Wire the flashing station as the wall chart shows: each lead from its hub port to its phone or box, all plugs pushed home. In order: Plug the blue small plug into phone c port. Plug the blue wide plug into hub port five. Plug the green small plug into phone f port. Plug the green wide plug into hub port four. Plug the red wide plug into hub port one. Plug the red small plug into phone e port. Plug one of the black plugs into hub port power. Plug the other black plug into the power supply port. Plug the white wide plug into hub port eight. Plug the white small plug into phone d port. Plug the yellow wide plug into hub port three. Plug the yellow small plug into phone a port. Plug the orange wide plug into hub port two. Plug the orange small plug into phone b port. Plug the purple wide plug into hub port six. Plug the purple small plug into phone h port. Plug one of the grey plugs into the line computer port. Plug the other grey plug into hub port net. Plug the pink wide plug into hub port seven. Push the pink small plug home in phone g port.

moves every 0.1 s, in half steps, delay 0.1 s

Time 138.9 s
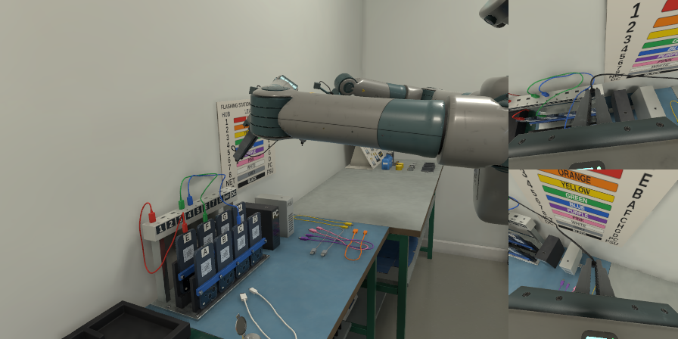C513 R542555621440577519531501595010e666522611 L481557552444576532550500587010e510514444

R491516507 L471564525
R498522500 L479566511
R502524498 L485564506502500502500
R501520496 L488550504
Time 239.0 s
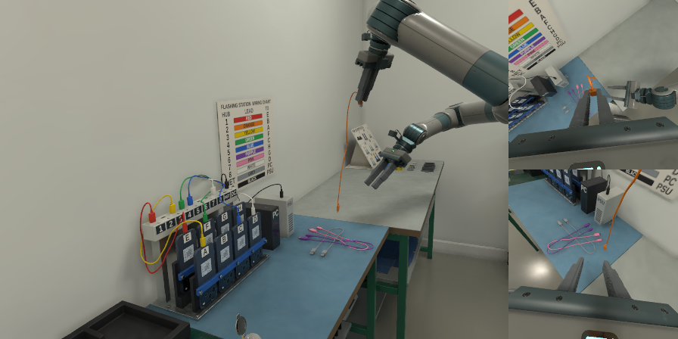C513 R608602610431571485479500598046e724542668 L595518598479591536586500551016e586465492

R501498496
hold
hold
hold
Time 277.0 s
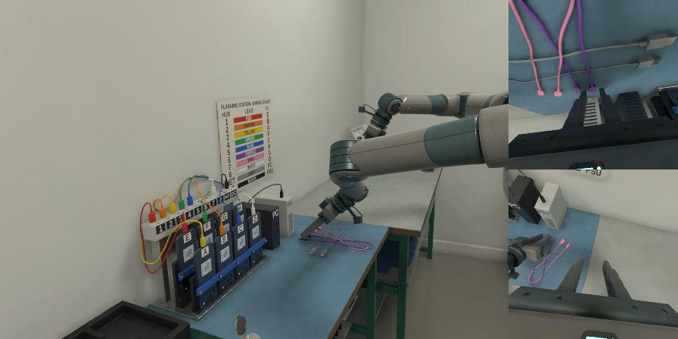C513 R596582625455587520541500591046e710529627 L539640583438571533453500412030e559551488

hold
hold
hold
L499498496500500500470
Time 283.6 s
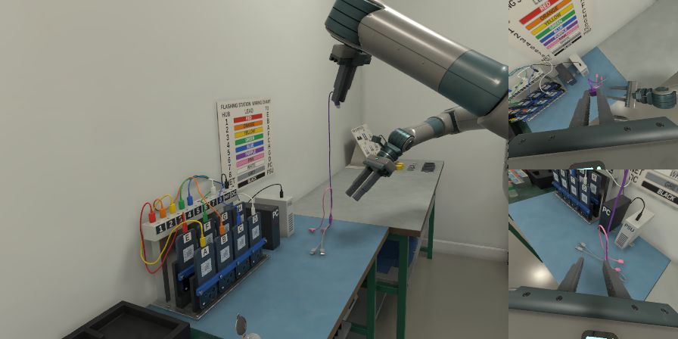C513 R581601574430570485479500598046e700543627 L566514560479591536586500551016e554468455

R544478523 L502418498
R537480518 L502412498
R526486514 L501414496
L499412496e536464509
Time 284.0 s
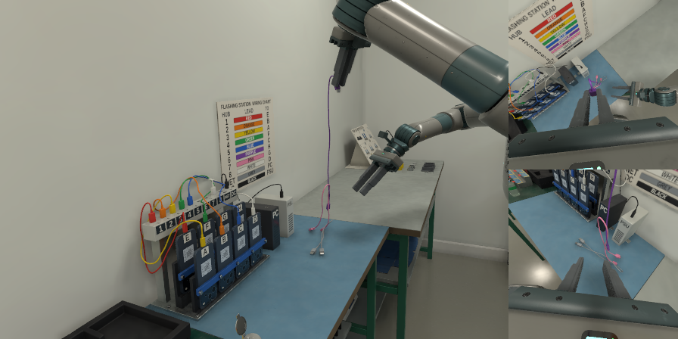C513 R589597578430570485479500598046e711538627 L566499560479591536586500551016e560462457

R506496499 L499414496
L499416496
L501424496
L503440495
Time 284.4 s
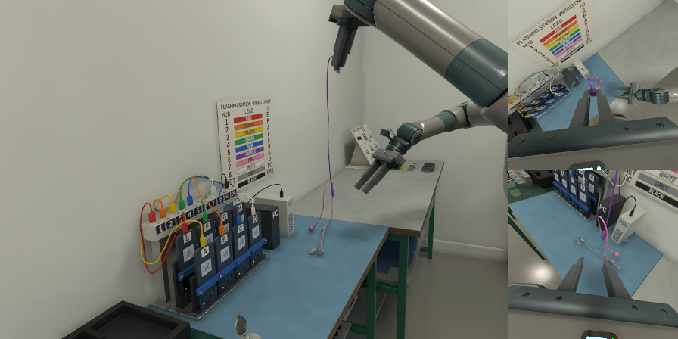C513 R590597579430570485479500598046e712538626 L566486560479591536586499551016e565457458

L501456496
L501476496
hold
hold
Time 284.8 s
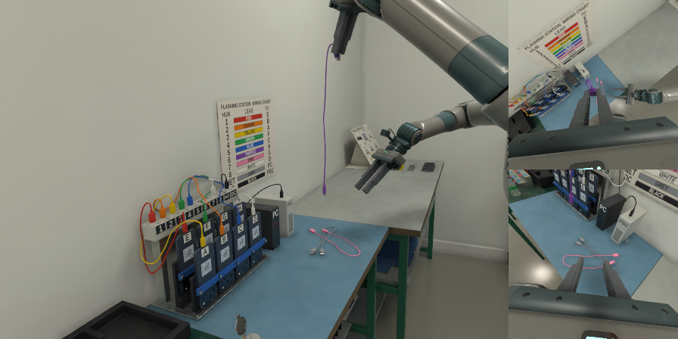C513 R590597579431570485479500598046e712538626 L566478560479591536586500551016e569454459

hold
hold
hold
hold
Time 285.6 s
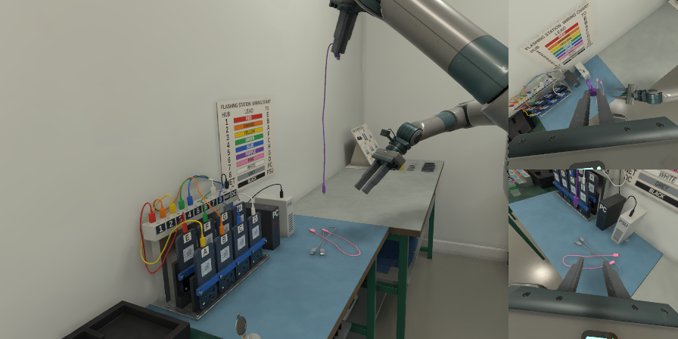C513 R590597579431570485479500598046e712538626 L566478560479591536586500551016e569454459

hold
hold
hold
hold
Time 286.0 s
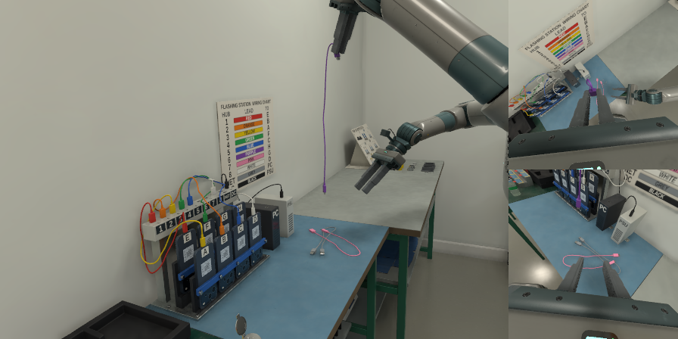C513 R590597579431570485479500598046e712538626 L566478560479591536586500551016e569454459

hold
hold
hold
hold
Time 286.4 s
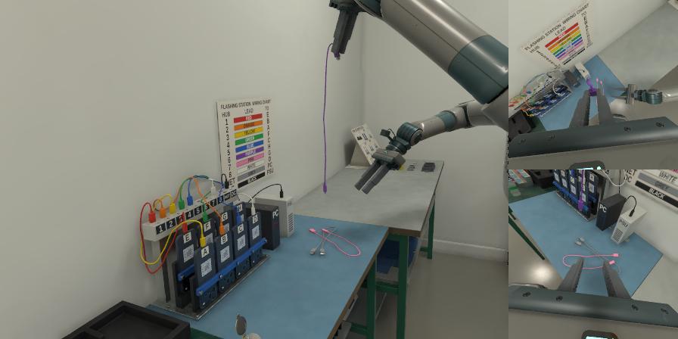C513 R590597579431570485479500598046e712538626 L566478560479591536586500551016e569454459

hold
hold
hold
hold
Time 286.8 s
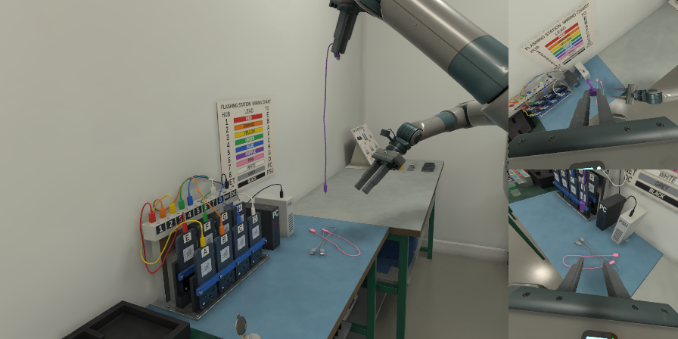C513 R590597579431570485479500598046e712538626 L566478560479591536586500551016e569454459

hold
hold
L501510496
L501524496
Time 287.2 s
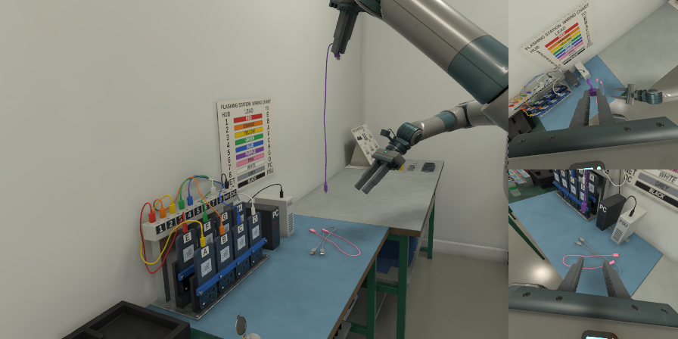C513 R590597579431570485479500598046e712538626 L566478560479591536586500551016e569454459

L501548496
L501570496
L501586494
L501596496
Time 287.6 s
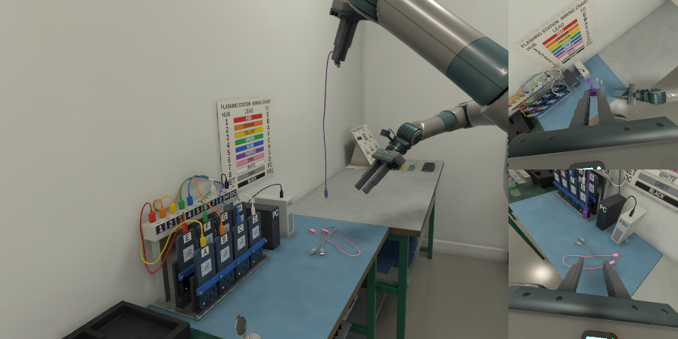C513 R590597579431570485479500598046e712538626 L566485560478591536586500551016e565457458

L501600496e460540490
L501602496e464540491
L503598495
L501590496
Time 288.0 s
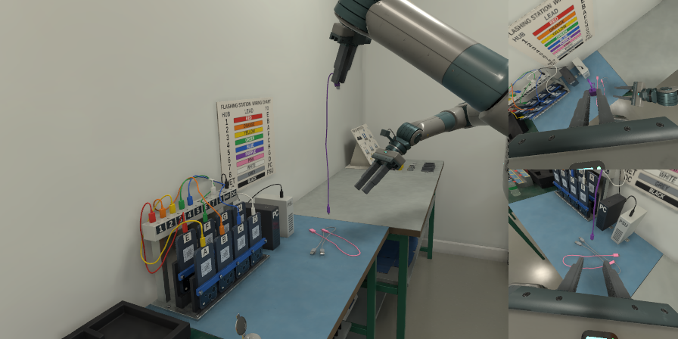C513 R590597579431570485479500598046e712538626 L566505560479591536586500551016e557465455

L501570496
L501548496
L501526496
hold
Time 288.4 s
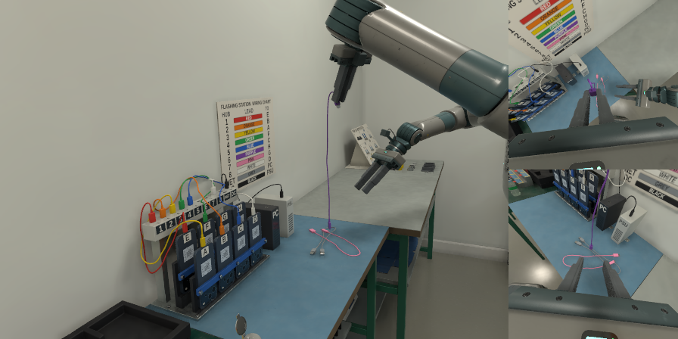C513 R590597579431570485479500598046e712538626 L566517559479591536586500551016e553469455

hold
hold
hold
hold
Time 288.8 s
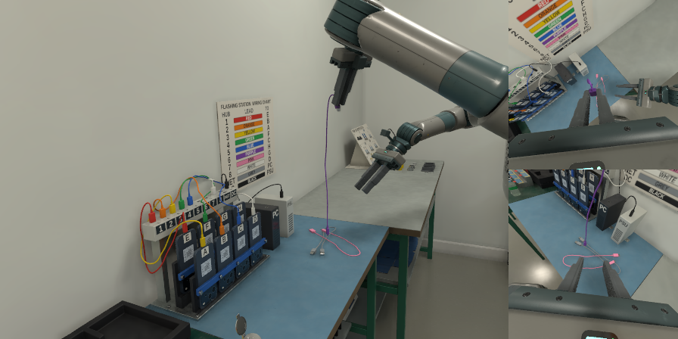C513 R590597579431570485479500598046e712538626 L566518559479591536586500551016e553470455

hold
hold
hold
hold
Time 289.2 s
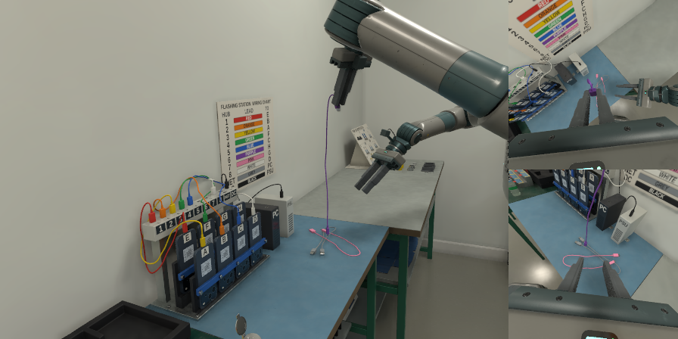C513 R590597579431570485479500598046e712538626 L566518559479591536586500551016e553470455

hold
hold
hold
hold
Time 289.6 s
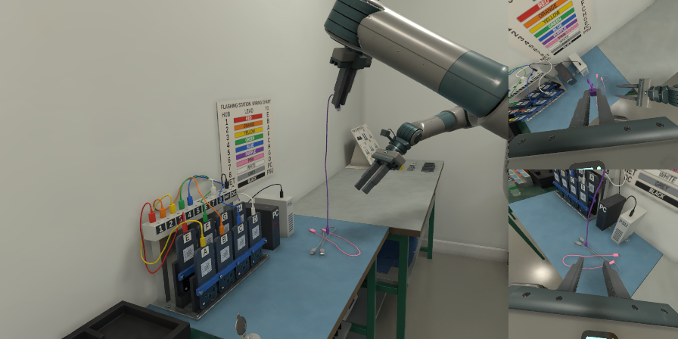C513 R590597579431570485479500598046e712538626 L566518559479591536586500551016e553470455

hold
hold
hold
hold
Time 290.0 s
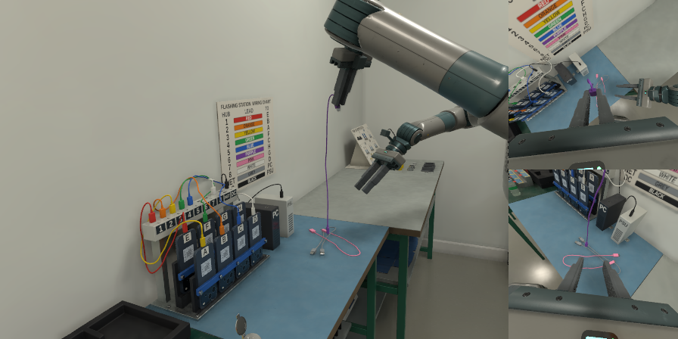C513 R590597579431570485479500598046e712538626 L566518559479591536586500551016e553470455

hold
hold
hold
R493506495502500498500
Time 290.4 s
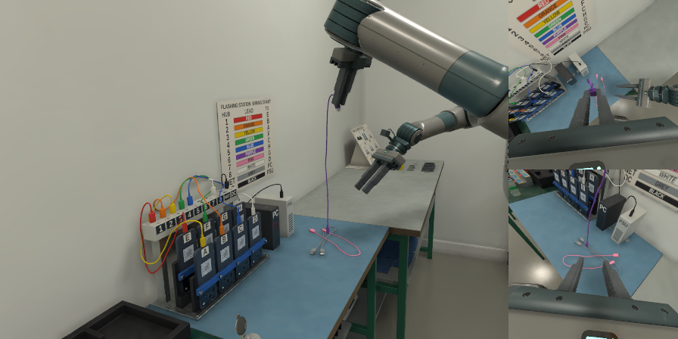C513 R590597579431570485479500598046e712538626 L566518559479591536586500551016e553470455

R484518490501498496500
R469536481503496493500 L501498496
R456552475503496491500
R446566468502496490500
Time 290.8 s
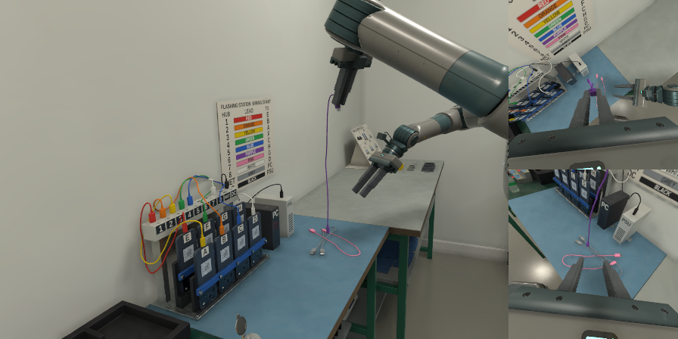C513 R586601577433572484477500597046e708539627 L566518559479591536586500551016e553469455

R440572465504496487500
R438576463504496485500e388538493
R438574463504496485500
R440570465504496487500
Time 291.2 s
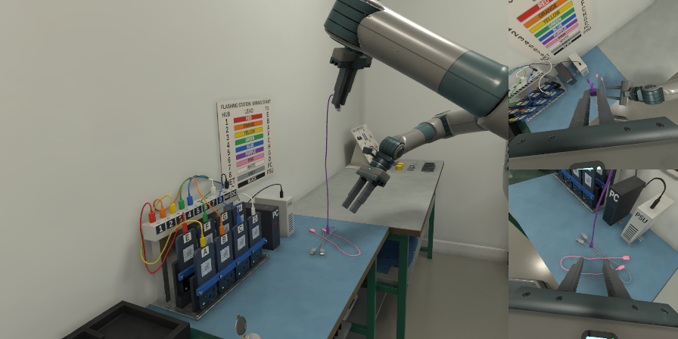C513 R576614572439578484475500597046e691547627 L566518559479591536586500551016e553469455

R442562467502496490500
R445548472501498492500
R448534480499498496500
R455522483498500498500
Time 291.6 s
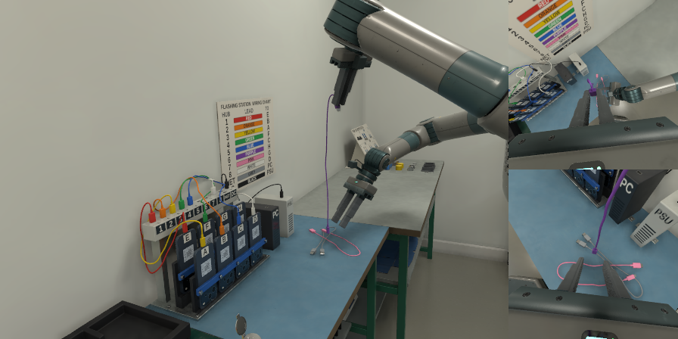C513 R564626566445582483473502596046e671553623 L566518559479591536586500551016e553469455

R461514486496500499500
R470508489
R479502493
R487500494498500500500
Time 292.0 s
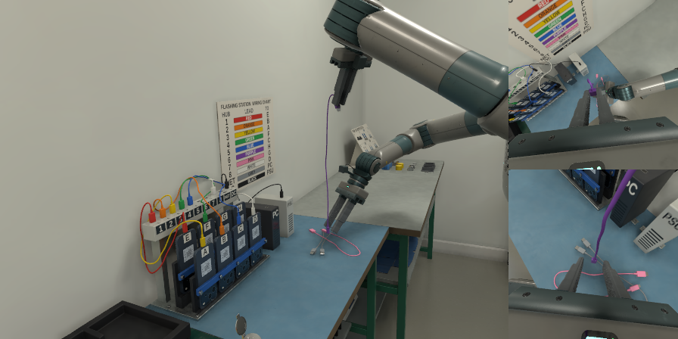C513 R559628564445582481472504596046e667555621 L566518559479591536586500551016e553469455

hold
hold
hold
R500498498501496504500
R498498498501494504460
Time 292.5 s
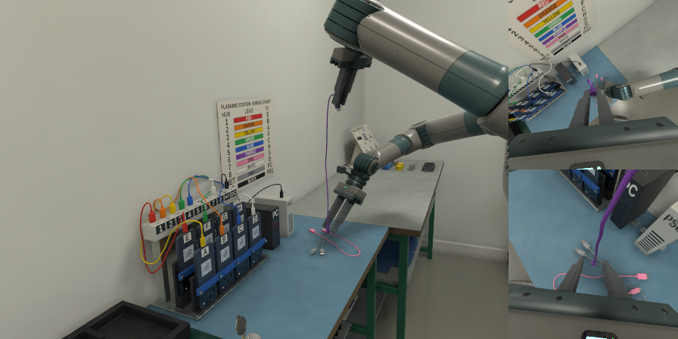C513 R558628564445581481472504596046e665555621 L566518559479591536586500551016e553469455

R498500498501496504460
R497498496500498502463
hold
hold
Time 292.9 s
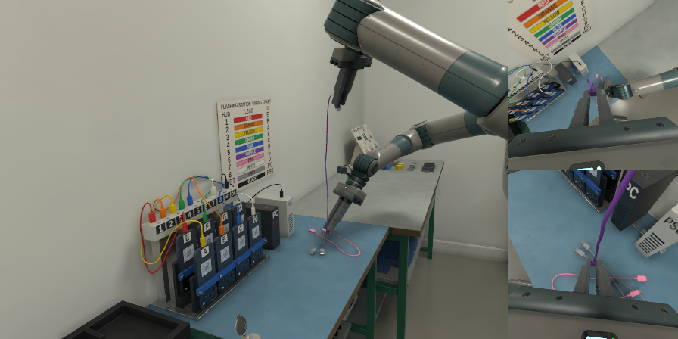C513 R557628564444580479470504595012e666555621 L566518559479591536586500551016e553469455

R502498498
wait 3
R505488503502500500500 L477496495
R510476513 L448492492
R516450526504504501500 L400490483502498500500
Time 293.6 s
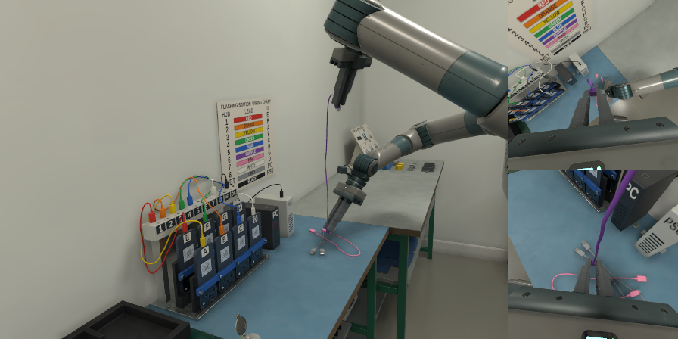C513 R557627565444580480470503595012e667554621 L564518559479591536586500551016e552470454

R520428539506508501500 L366488470502492502500
R520404550506518499500 L352492446505482503500
R519386558504530499500 L358498421507474505500e463514421
R518374562502542500500 L373506398507466507500
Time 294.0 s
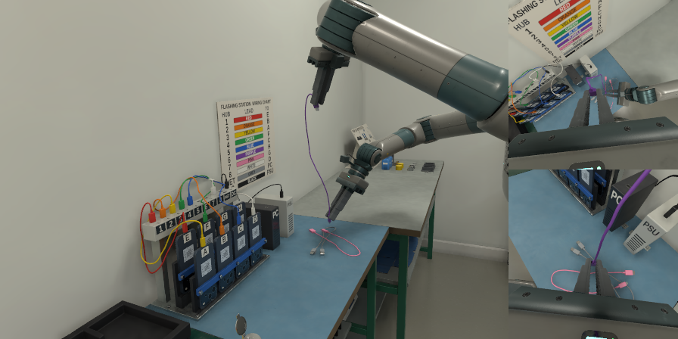C513 R560617571443581485475501597012e671549624 L545516555477591536584499554016e548474448

R516366562502548500500 L389514384507460509500
R508368562502550500500e499438508 L401530384507460509500
R496372555500548498500e480438503 L408548389507466509500
R481378549500544500500e461438496 L414574402507474509500
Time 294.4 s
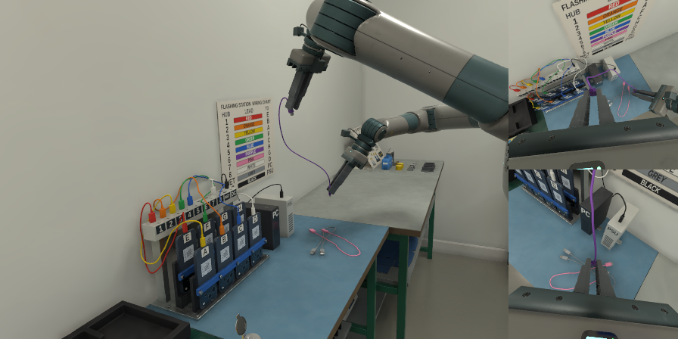C513 R563595582441581501501500600012e675539626 L524519537465587534570500571016e542475430

R470384541500542500500 L419594411507482509500
R461386534502538500500 L425606421507486509500
R456392529502536500500 L424608427507490509500
R445404521502526502500 L414596445505490509500
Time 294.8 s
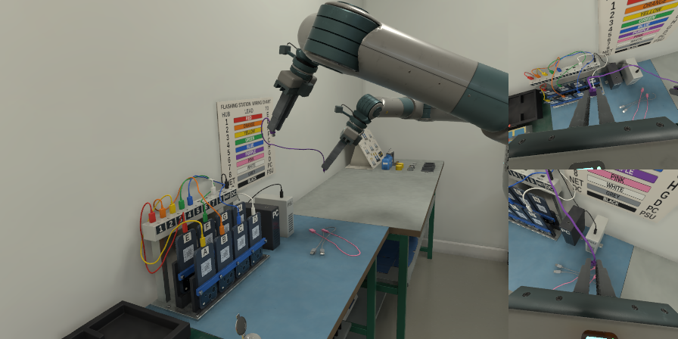C513 R557572591444581517529500596012e665526625 L508536520456583533559500580016e535488411

R431418511503518504500 L399582465505490509500e481560471
R411438500503506506500 L382560494506490511500e484550502
R397454492503496506500 L365544517506490511500e485546531
R388464485503490508500 L355532529506490511500e485544549
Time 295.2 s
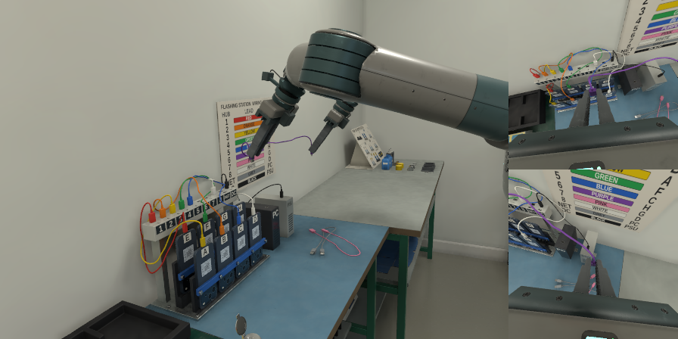C513 R544559593445580523538500593012e651520620 L489550515449580533555500584016e533497409

R390470481503488508500 L355528533508492511500e487542559
R404480483503490508500 L373532530508492511500
R425490485503492508500 L397542526505494509500
R454504489501494506500 L428554519503496508500
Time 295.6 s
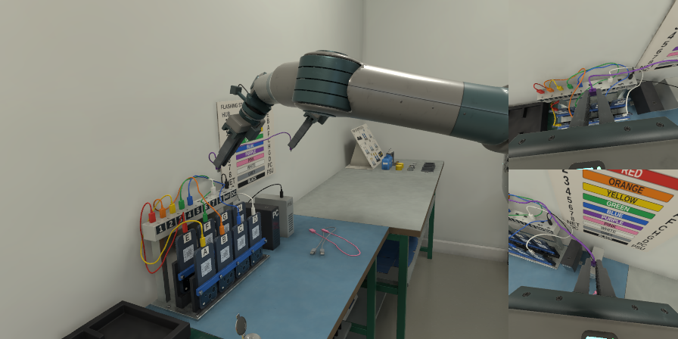C513 R527555590442578521533499595012e641519614 L467556520445576533551499586016e531502416

R479516495 L456564517
R493524497 L476568512
R500526500 L486566512
R502522500 L489552508
